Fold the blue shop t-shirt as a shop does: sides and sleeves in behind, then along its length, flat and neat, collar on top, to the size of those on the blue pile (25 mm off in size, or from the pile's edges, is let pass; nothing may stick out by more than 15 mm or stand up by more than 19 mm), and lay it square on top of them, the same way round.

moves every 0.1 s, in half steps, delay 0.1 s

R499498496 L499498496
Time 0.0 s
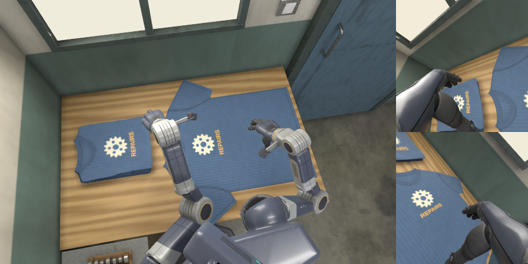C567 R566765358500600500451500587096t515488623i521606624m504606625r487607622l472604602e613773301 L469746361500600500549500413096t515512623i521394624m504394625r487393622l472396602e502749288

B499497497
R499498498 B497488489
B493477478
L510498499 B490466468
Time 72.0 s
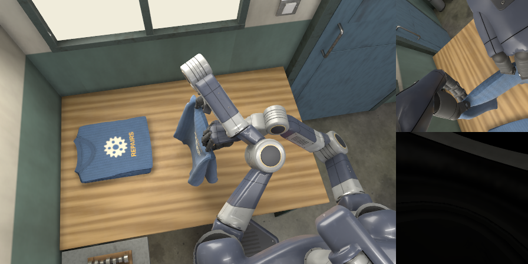C567 R512721333457590492410456494003t515530624i521549625m504549626r487548623l473549610e619733337 L506721372458591501412460474001t517464625i520447626m506449626r488452622l473451609e549688315

hold
hold
hold
hold
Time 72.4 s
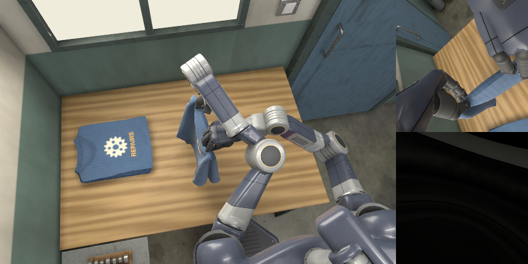C567 R512721333457590493410456494003t515530624i521549625m504549626r487548623l473549610e619734337 L506721372458591501412460474001t517464625i520447626m506449626r488452622l473451609e549688315

hold
hold
hold
hold
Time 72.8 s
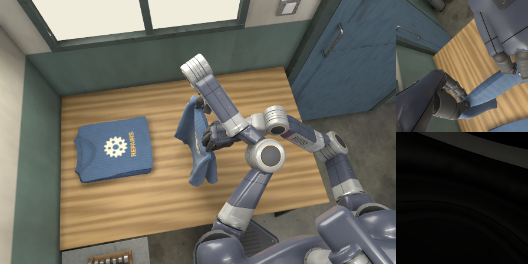C567 R512721333457590493410456494003t515530624i521549625m504549626r487548623l473549610e619734337 L506721372458591501412460474001t517464625i520447626m506449626r488452622l473451609e549688315

hold
hold
hold
hold
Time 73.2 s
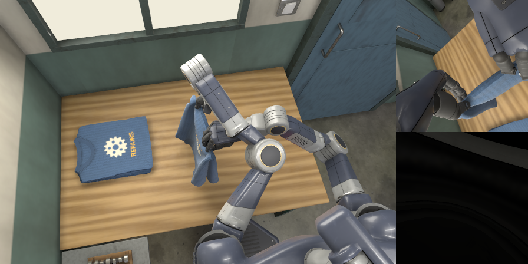C567 R512721333457590493410456494003t515530624i521549625m504549626r487548623l473549610e619734337 L506721372458591501412460474001t517464625i520447626m506449626r488452622l473451609e549688315

hold
hold
hold
hold
hold
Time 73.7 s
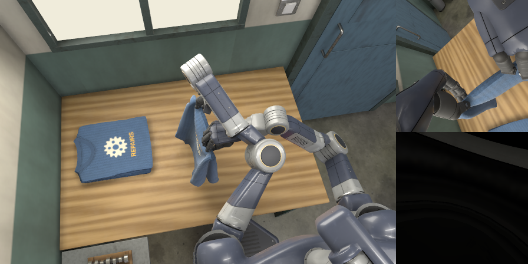C567 R512721333457590493410456494003t515530624i521549625m504549626r487548623l473549610e619734337 L506721372458591501412460474001t517464625i520447626m506449626r488452622l473451609e549688315

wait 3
R499498498499500502500 L499498496
R498498499500500506500 L497498497501500502500
R498500499500500508500 L496498499
R495500497499500511500 L494500500501500504500
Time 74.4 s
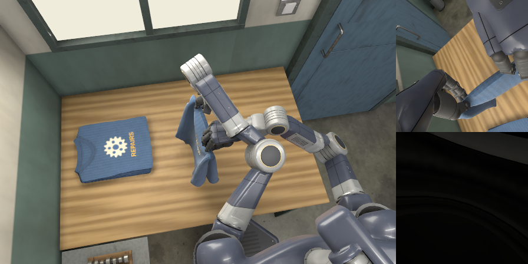C567 R512721333454588492412453494003t515530624i521549625m504549626r487548623l473549610e619735337 L505721372458591501412459474001t517464625i520447626m506449626r488452622l473451609e549688315

R493500498497500513500 L491500498499498504500e494498502
R491500498498500515500 L489498499499498504500
R487500499496500517500e505528486 L487498499500500506500
R485500500497500519500t505537483 L485498498500500506500
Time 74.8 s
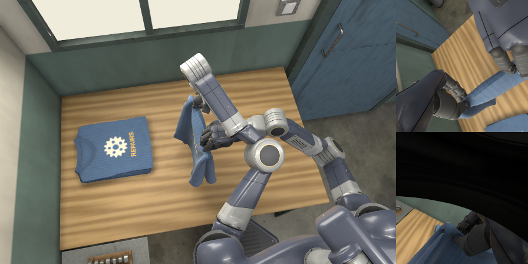C567 R510721333445583491417444495003t515531624i521549625m504549626r487548623l473549610e619740335 L503721372455589500414457473001t517464625i520447626m506449626r488452622l473451609e549688315

R486502502497500519500 L484500500500500506500
R484502500496500517500 L482500501500500506500
R481500499497502513500 L481498499500500506500
R481500499499502511500 L479498499500500506500
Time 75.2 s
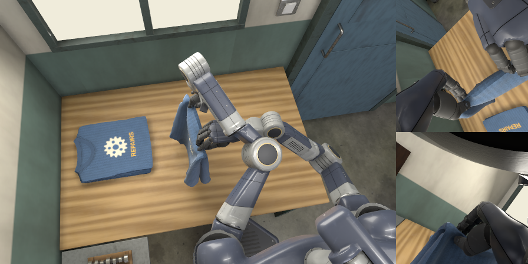C567 R506721334434575488425434497003t515531624i521549625m503549627r487549623l473549610e619747331 L499721373451587499416453473001t517464625i520447626m506449626r488452622l473451609e547689316

R479500499500500508500 L479498499
R477500498500500506500 L477498500499500504500
R475498498500500506500 L475500498500498506500
R475500500500500508500 L475500498
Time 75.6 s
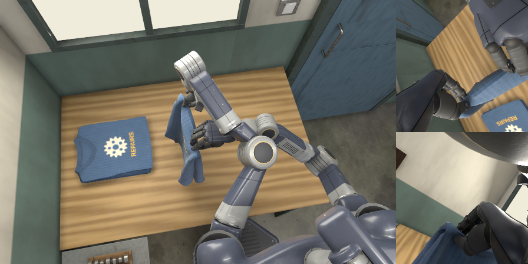C567 R501721334430571488429430498003t515531624i521550625m503549627r487549623l473549610e616749329 L494721373448585499418449473001t517464625i520447626m506449626r488452622l473451609e544689317

R475500500498500509500 L473498499499500504500
R473500499498500507500i497477488 L473498501499500504500
R471498499500500506500 L473500501500500506500
R471498499500500506500 L469498500e479494506
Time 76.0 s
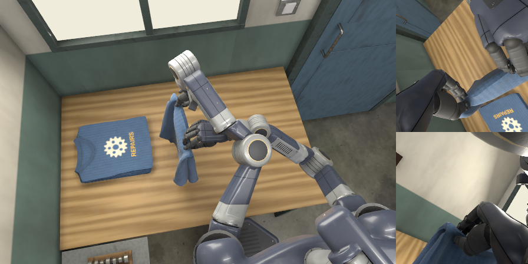C567 R493721335426566487433426498003t515531624i521550626m503549627r487549623l473549610e610750328 L487721374444583498420446473001t517464625i520447626m506449626r488452622l473451609e540690319

R471498499500500506500 L471498499499500504500e477494506
R473500499500500506500 L473498499499500504500
R477500500500502506500 L477500498501500504500
R483500498499502504500 L481498499501500504500
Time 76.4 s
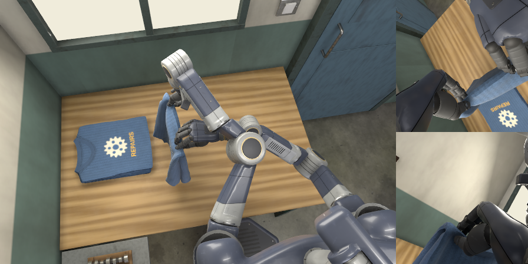C567 R488721335424564487436423498003t515532624i521550626m503549627r487549623l473549610e607750328 L481721374442582497422444474001t517464625i520447626m506449626r488452622l473451609e537690320

R487498497499500504500 L485498500
R491498498 L491498498
R495498497 L495498497
R499498496
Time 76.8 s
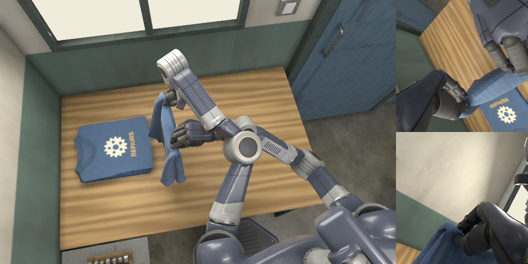C567 R484721336423562487438422499003t515532624i521550626m503549627r487549623l473549610e604750327 L478721374441581498422443474001t517464625i520447626m506449626r488452622l473451609e534690321

hold
L503498497501500502500
hold
hold
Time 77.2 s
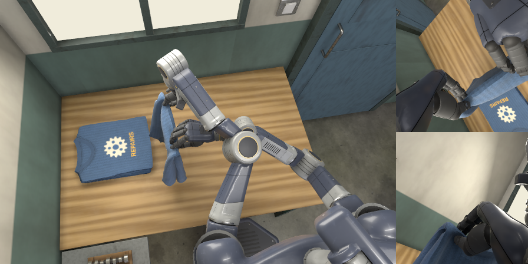C567 R484721335423562487438422499003t515532624i521550626m503549627r487549623l473549610e604750327 L478721374441581498423442473001t517464625i520447626m506449626r488452622l473451609e534690321

hold
R503498497 L503498497
hold
hold
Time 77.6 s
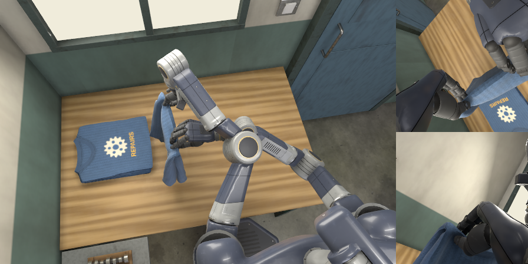C567 R484721335423562487438422499003t515532624i521550626m503549627r487549623l473549610e604750327 L478721375441580498423442473001t517464625i520447626m506449626r488452622l473451609e535690321

hold
hold
hold
B501502500
B503509500
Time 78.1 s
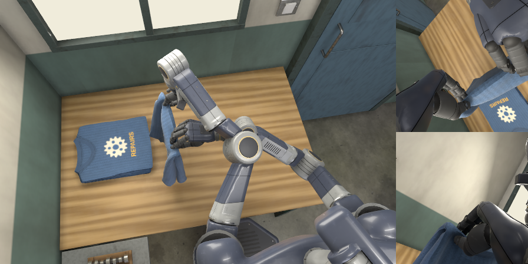C567 R484721335422562487438422499003t515532624i521550626m503549627r487549623l473549610e604750327 L478721374441580498423442473001t517464625i520447626m506449626r488452622l473451609e534690321

B505519500
L493500498 B508529500
B511538500
R491500496 B514546501
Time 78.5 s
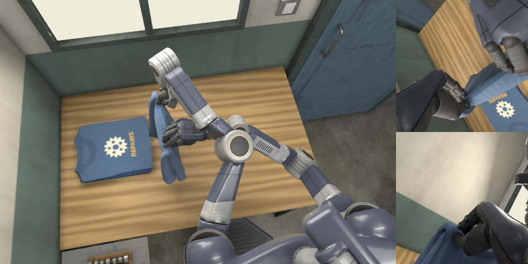C567 R476721337422562487438421499003t515532624i521550626m503549627r487549623l473549610e596750328 L469720376440580498423442473001t517464625i520447626m506449626r488452622l473451609e527690322

B515552501
B516557501
B518560500
B519562501
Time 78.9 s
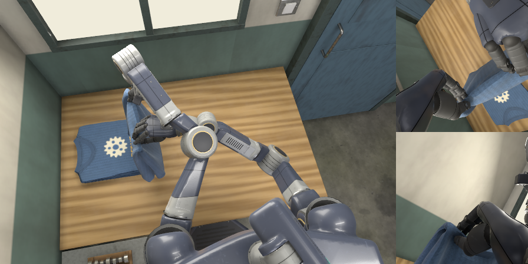C567 R450721339422562487438422499003t515532624i521550626m503549627r487549623l473549610e573750330 L443721378441580497423442473001t517464625i520447626m506449626r488452622l473451609e503690324

B518563501
B517562501
B517558500
B516553501
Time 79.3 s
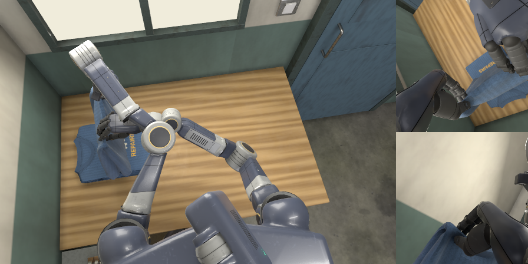C567 R421721343423562486438422499003t515532624i521550626m503549627r487549623l473549610e544750334 L414721382441581497423442473001t517464625i520447626m506449626r488452622l473451609e475690328

B514548501
B512541500
B509532500
B506522500
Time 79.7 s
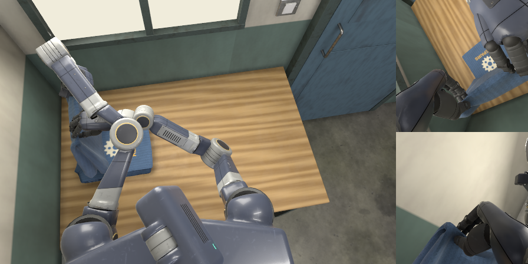C567 R400721345423562486438422498003t515532624i521550626m503549627r487549623l473549610e522750337 L393721384441581497423443473001t517464625i520447626m506449626r488452622l473451609e453690330

B504513500
hold
hold
hold
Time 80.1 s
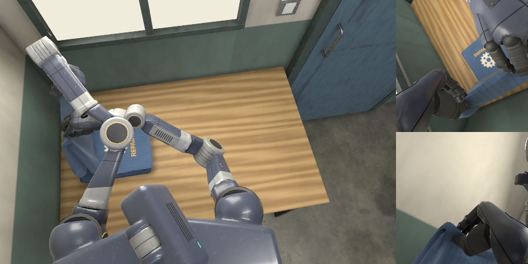C567 R395721345423562486438422498003t515532624i521550626m503549627r487549623l473549610e515750337 L388721384441581497423442473001t517464625i520447626m506449626r488452622l473451609e446690331

hold
hold
hold
hold
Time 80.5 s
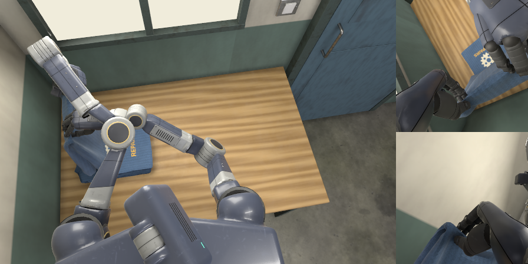C567 R396721345423562486438422498003t515532624i521550626m503549627r487549623l473549610e515750337 L389721384441580497423442473001t517464625i520447626m506449626r488452622l473451609e446690331

hold
hold
hold
hold
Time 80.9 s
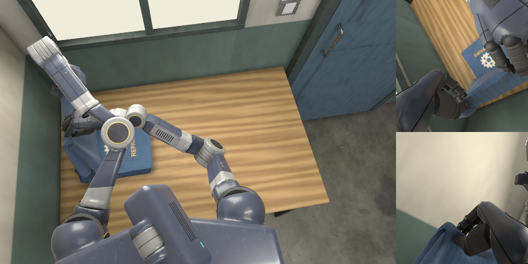C567 R396721345423562486438422498003t515532624i521550626m503549627r487549623l473549610e515750337 L389721384441580497423442473001t517464625i520447626m506449626r488452622l473451609e446690331

hold
hold
hold
hold
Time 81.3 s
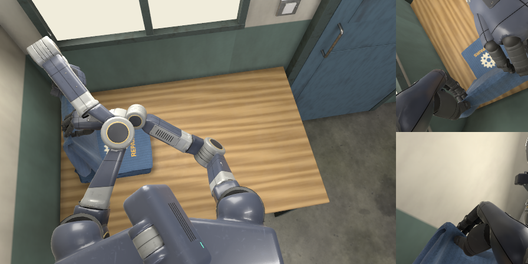C567 R396721345423562486438422498003t515532624i521550626m503549627r487549623l473549610e515750337 L388721384441580497423442473001t517464625i520447626m506449626r488452622l473451609e446690331

hold
hold
hold
hold
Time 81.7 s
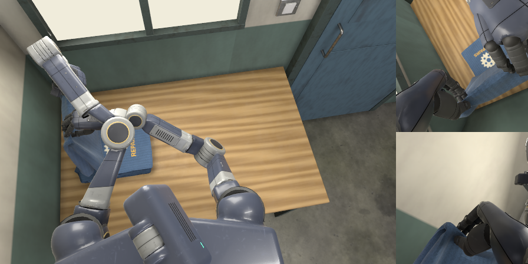C567 R396721345423562486438422498003t515532624i521550626m503549627r487549623l473549610e515750337 L389721384441580497423442473001t517464625i520447626m506449626r488452622l473451609e446690331

hold
hold
hold
hold
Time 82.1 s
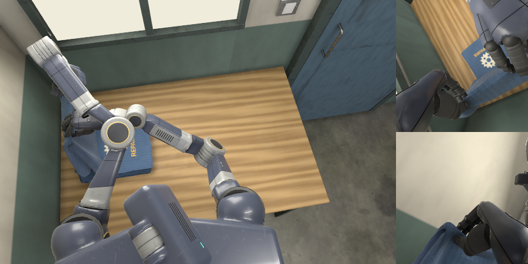C567 R396721345423562486438422498003t515532624i521550626m503549627r487549623l473549610e515750337 L389721384441580497423442473001t517464625i520447626m506449626r488452622l473451609e446690331

hold
hold
hold
hold
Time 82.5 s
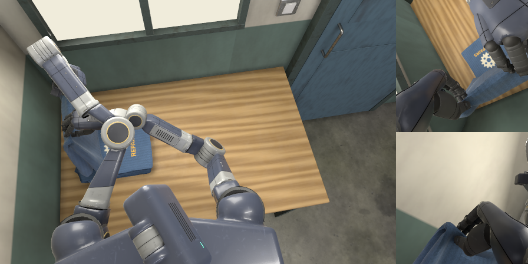C567 R396721345423562486438422498003t515532624i521550626m503549627r487549623l473549610e515750337 L389721384441580497423442473001t517464625i520447626m506449626r488452622l473451609e446690331

hold
hold
hold
hold
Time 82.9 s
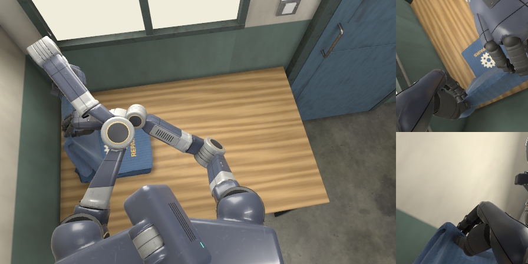C567 R396721345423562486438422498003t515532624i521550626m503549627r487549623l473549610e515750337 L389721384441580497423442473001t517464625i520447626m506449626r488452622l473451609e446690331

hold
hold
hold
hold
hold
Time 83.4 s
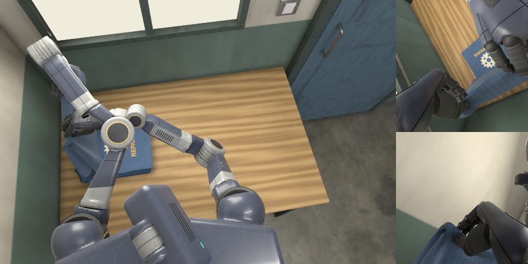C567 R396721345423562486438422498003t515532624i521550626m503549627r487549623l473549610e515750337 L389721384441580497423442473001t517464625i520447626m506449626r488452622l473451609e446690331

hold
hold
hold
hold
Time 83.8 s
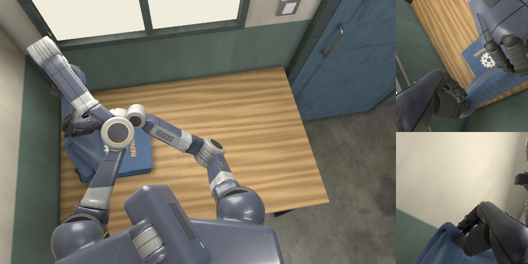C567 R396721345423562486438422498003t515532624i521550626m503549627r487549623l473549610e515750337 L389721384441580497423442473001t517464625i520447626m506449626r488452622l473451609e446690331

hold
R499498496 L499498496
R497498497 L497498497
R493498496 L493498496
R488498495 L488498495
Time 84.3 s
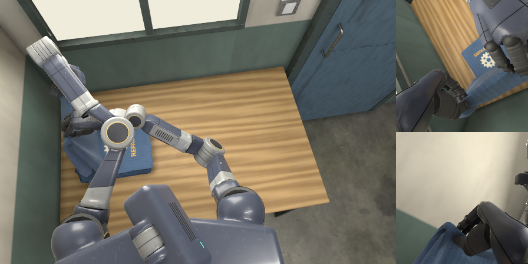C567 R395721345423562486438422498003t515532624i521550626m503549627r487549623l473549610e514750337 L388721384441580497423442473001t517464625i520447626m506449626r488452622l473451609e445690331

R482498494 L482498494
R478498495 L478500495
R475498492 L474500494
R471500493 L471498493
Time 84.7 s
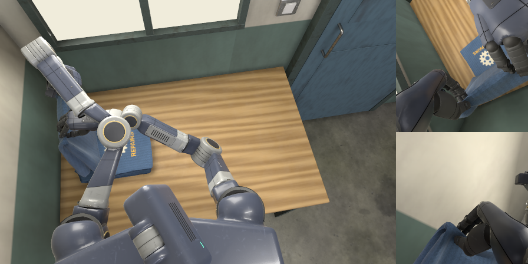C567 R391721345423562486438422498003t515532624i521550626m503549627r487549623l473549610e511748337 L384721384441580497423442473001t517464625i520447626m506449626r488452622l473451609e443690332

R469500493 L471498491
R471498493 L471498491
R471498491 L471500493
R471498491 L471500493
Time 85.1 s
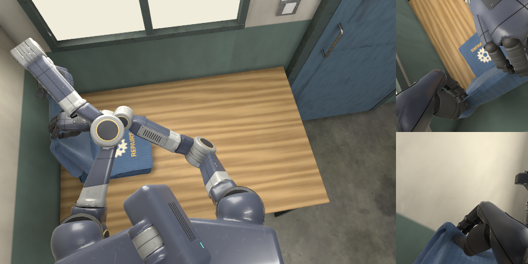C567 R384721344423562486438422498003t515532624i521550626m503549627r487549623l473549610e506746337 L377721383441581497423442473001t517464625i520447626m506449626r488452622l473451609e438690333

R473498492 L471500493
R473498492501502502500 L473498492
R473500492 L473498492e473492501
R473500492 L473500492
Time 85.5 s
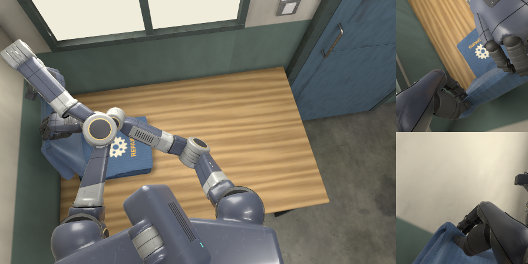C567 R376722342422562487438422499003t515532624i521550626m503549627r487549623l473549610e499744335 L369722381441581497423442473001t517464625i520447626m506449626r488452622l473451609e431690333

R473500492 L473500492
R475502492 L473502492
R475506492 L476506494501500502500
R475510492 L476510494
